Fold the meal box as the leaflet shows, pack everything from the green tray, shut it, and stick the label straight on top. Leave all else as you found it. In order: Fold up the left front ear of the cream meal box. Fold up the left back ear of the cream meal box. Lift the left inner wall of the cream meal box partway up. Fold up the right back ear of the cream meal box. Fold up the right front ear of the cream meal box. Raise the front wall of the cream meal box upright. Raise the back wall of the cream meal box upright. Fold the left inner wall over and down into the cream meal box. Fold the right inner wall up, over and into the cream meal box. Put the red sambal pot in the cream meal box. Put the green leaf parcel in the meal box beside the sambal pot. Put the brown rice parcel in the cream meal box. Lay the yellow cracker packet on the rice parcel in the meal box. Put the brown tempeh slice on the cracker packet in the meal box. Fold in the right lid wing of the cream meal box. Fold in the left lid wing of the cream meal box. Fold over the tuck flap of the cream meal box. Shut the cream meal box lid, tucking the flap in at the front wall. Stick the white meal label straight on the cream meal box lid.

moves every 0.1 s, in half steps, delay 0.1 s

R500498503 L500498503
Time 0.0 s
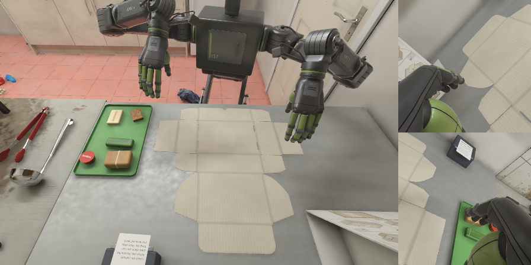C551 R471596382500600501477501403096t515488623i521606624m504606625r487607622l472604602e416574446 L568608349500600501523499597096t515512623i521394624m504394625r487393622l472396602e635596400

R500494503 L500494503
R500484503e500486500 L500484503e500486500
R498470501e500472500 L498468501e500470500
R498458501e500460500 L498456501e499460498
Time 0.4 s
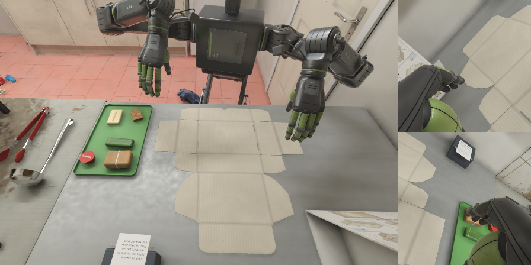C551 R471593382500600501477501403096t515488623i521606624m504606625r487607622l472604602e416571446 L568604349500600501523499597096t515512623i521394624m504394625r487393622l472396602e635593400

R500448503e502456499 L500450503e498456497
R500448503e502456499 L501450502e499456498
R501456502e502458499 L501454502e499458498
R501460502e500460500 L500458503e499460498
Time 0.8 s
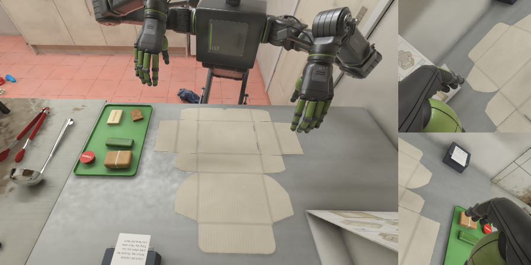C551 R470583382500600501477501403096t515488623i521606624m504606625r487607622l472604602e416564446 L568595349500600501523499597096t515512623i521394624m504394625r487393622l472396602e634586400

R500458503e500460500 L500458503e500462500
R500458503e500460500 L500458503e500460500
R500458503e500462500 L500458503e500460500
R500460503e500464500 L500460503e499462498
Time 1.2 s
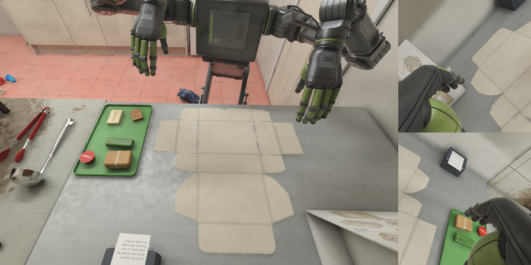C551 R471574382500600501477501403096t515488623i521606624m504606625r487607622l472604602e416553446 L568585349500600501523499597096t515512623i521394624m504394625r487393622l472396602e634575400

R500462503e500464500 L500462503e499464498
R500462503e499464498 L498462501e500464500
R500460503e499460498 L498458501e500460500
R500462503e498460501 L500460503e501460502
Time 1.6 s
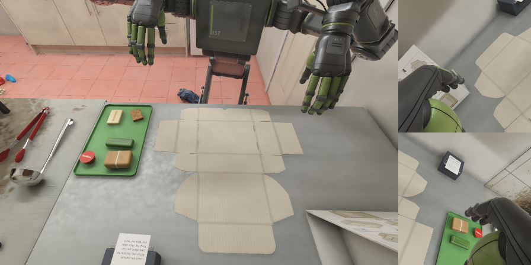C551 R471566382500600501477501403096t515488623i521606624m504606625r487607622l472604602e416547446 L568578349500600501523499597096t515512623i521394624m504394625r487393622l472396602e634569400

R500472503e498466501 L500472503e504466502
R500484503e497484500 L500486503
Re499496498
hold
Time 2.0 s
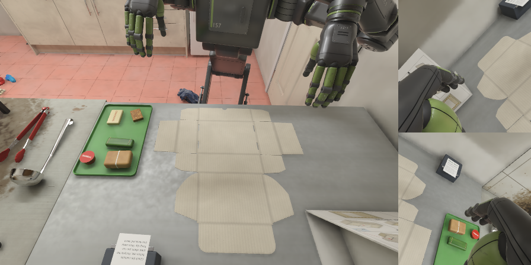C551 R471562382500600501477501403096t515488623i521606624m504606625r487607622l472604602e416540446 L568574349500600501523499597096t515512623i521394624m504394625r487393622l472396602e635561401

hold
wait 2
Li499500500m500504500
Li498500500m500524497r500516501l500505502
Li496500500m501550480r500543492l502529507
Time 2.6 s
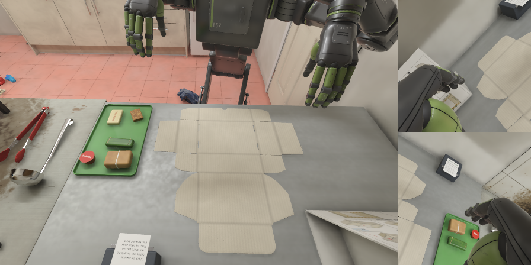C551 R471562382500600501477501403096t515488623i521606624m504606625r487607622l472604602e416540446 L568574349500600501523499597096t515512623i521394624m504397625r488394622l472396602e635562401

Li495500500m502554456r502562465l506558491
Lm502534457r503547448l507558463
Lm501512474l505532455
Ll501507470
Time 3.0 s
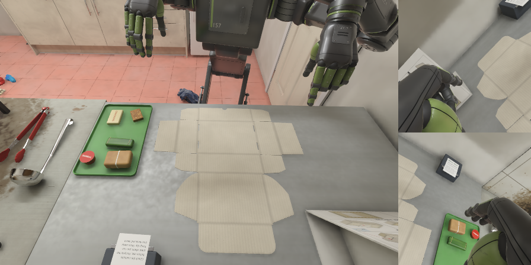C551 R471562382500600501477501403096t515488623i521606624m504606625r487607622l472604602e416540446 L568574349500600501523499597072t515512623i515396624m506455581r490460579l479461582e635561401

Lm500501495l500500490
Lr500500495l500500495
Ll500499496 B499501508
Lr500500498 B497503524
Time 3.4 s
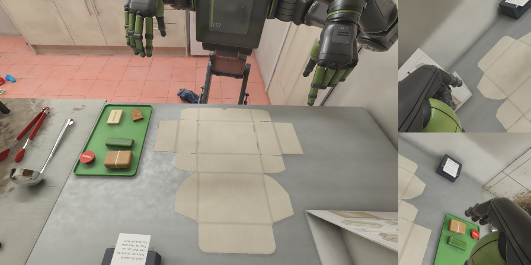C551 R471562382500600501477501403096t515488623i521606624m504606625r487607622l472604602e416540446 L568574349500600501523499597071t515512623i515396624m506456575r490460568l479462562e636561401

Lr500500499 B495504542
B493505555
B493506558
B493506554
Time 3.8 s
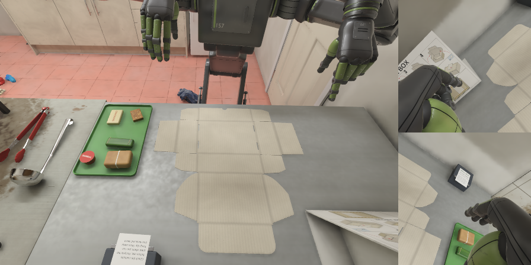C551 R487562376500600501490501400096t515488623i521606624m504606625r487607622l472604602e426540431 L588574356500600501510499599071t515512623i515396624m506456575r490460566l479461560e650561419

B495504542
B497502524
hold
hold
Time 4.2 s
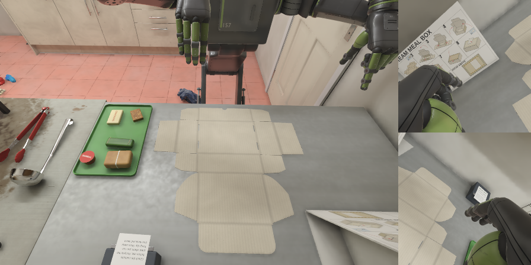C551 R502561374499600501501501400096t515488623i521606624m504606625r487607622l472604602e433540423 L604574364500600501500499600071t515512623i515396624m506456575r490460566l479461560e656561430

hold
hold
hold
R508534501500476500500t500505501i500495501m500494500r500494500l500496502 L480520523498522501500t500495501i500505501
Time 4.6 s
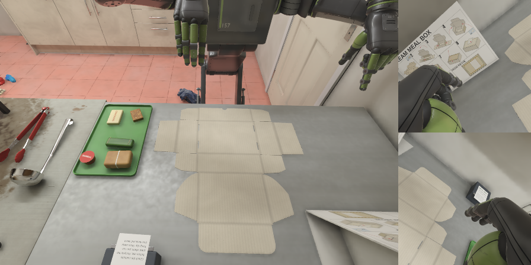C551 R501562373499600501501501400096t515488623i521606624m504606625r487607622l472604602e432540423 L603574364500600501500499600071t515512623i515396624m506456575r490460566l479461560e656561430

R515570496500454500500t500512501i500488501m500488500r500488500l500491505 L456544541495546504500t500488501i500512501
R516586495500446500500t500508501i500493501m500488500r500488500 L445554547495556504500t500486501i500512500
R516584495499444498500t500506500i500496500m500495500r500495500l500494503 L447552546495556504500t500488498
R518584494499444498500t500503500i500499500r500498500 L448552547495554504500t500490492i500509488
